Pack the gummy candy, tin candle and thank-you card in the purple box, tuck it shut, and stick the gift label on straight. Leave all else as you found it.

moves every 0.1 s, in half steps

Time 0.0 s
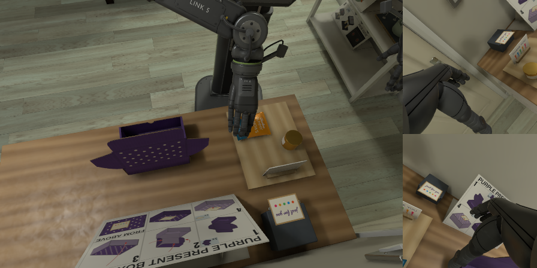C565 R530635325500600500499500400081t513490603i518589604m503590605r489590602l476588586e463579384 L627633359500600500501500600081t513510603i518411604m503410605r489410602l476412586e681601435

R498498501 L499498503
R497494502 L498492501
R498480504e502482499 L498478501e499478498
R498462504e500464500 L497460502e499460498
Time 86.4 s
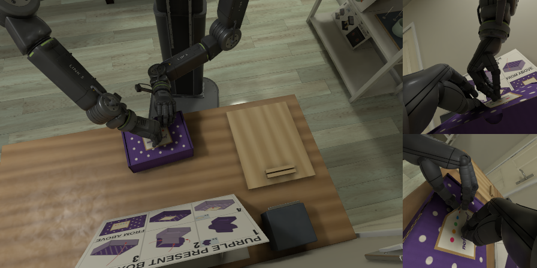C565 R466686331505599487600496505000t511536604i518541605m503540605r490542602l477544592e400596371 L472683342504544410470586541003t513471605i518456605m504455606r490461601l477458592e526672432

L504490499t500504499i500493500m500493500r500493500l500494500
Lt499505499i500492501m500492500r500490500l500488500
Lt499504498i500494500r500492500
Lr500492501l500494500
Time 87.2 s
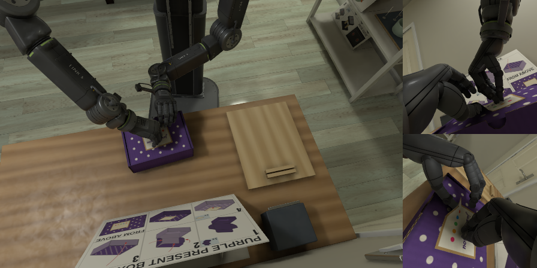C565 R466686331505599487600496505000t511535604i518541605m503541605r490542602l477544592e400596371 L472682342504544410470586541019t512479604i518447606m504447606r490447602l477445592e526672432

Rt503514495i499492497 L505490514
L504486519t500495500
L505484525
Ri499493497 L508478536t499491499
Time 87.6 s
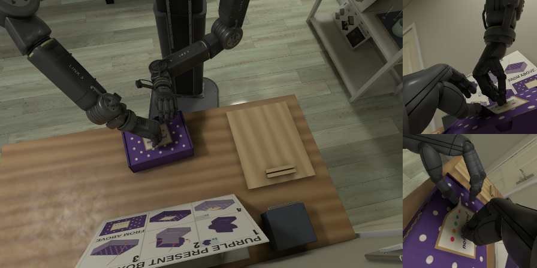C565 R466686331505599487600496505000t511537603i518541605m503541605r490542602l477544592e400596371 L473680345504544410470586541016t513476604i518447606m504447606r489446602l476445592e528673434

L514476541
L517474549t500499501
L518472551
L513480540t500501500
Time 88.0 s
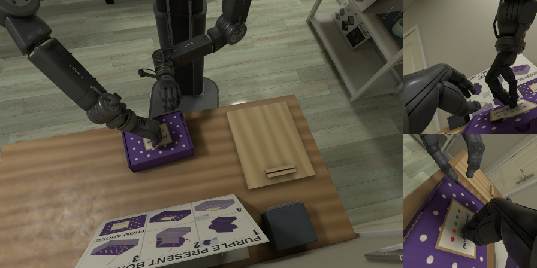C565 R466687331504599487600496505000t511537603i517540605m503541605r490542602l477544592e400596371 L475676353504544411470586542015t513474605i518447606m504447606r489446602l476445592e532673440

hold
hold
hold
hold
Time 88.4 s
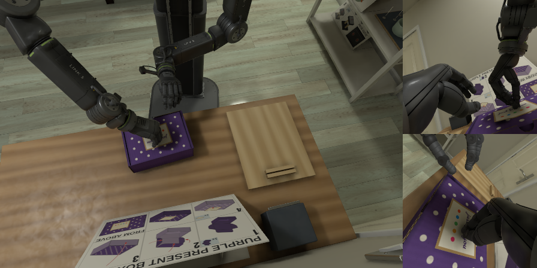C565 R466687331504599487600496505000t511537603i517540605m503541605r490542602l477544592e400596371 L476675355504544410470586541015t513474604i518447606m504447606r489446602l476445592e533673442

R507504495 L539480514500508500500t500503500i500497500m500498500r500498500l500498500
R514504488 L578462529500518500500t500508500i500492500m500492500r500492500l500492500
R522504483 L606448541500526500500t500513500i500487500m500488500r500488500l500489500
R524504481m501495498r500498500l500499500 L613444544498528501500t500517500i500483500m500484500r500484500l499484500
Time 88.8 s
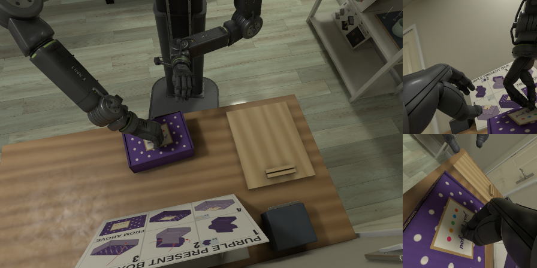C565 R468686329504599487600496505000t510536604i517540605m503541605r490542602l477544592e402596370 L488669360494545411475586545034t512484605i518437606m503437606r489437602l476435592e547672447

R506504484t503506498i500497499m501497499r500496500l500496500 L613442544498528501500t500518500i500482500m500482500r500487501l500484498
R481504486t503505498 L606444541498526501500t500518500i500482500m500482500r500482500l501485496
R465504488 L571460529498518501500t500517499i500483498m500482499r500482500l501487495
R460506491t502507498m500499499r500503500l501503500 L532478515t500513498m500487499r500487499l500490495
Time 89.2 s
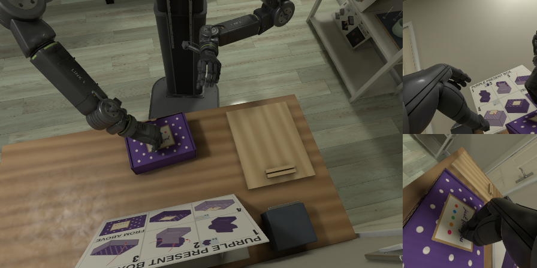C565 R466686326504599487600496505000t512536603i518541605m504541605r490539602l477540592e402598370 L504660366481545413481586548079t512506604i518415605m503415606r489415603l477416588e573661452

R465506505t502508498i499495498m500498499 Lr500492499
R470506523t502509497i499494498l500503500 L498498501499500498500
R477506537i499493497
R482506544
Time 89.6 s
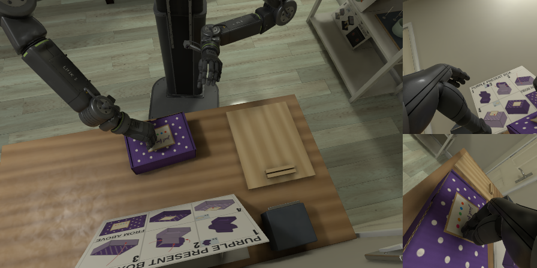C565 R461686330505599487600496505000t511537604i518541605m503542605r490542603l477544592e397597372 L504660366481544412482586548081t512511603i518411604m503410605r489410602l477414587e575660452

R486506546t503511496m500497498
R489506544t503513495i499493497m500496498
R502506535
R518506526m501496498
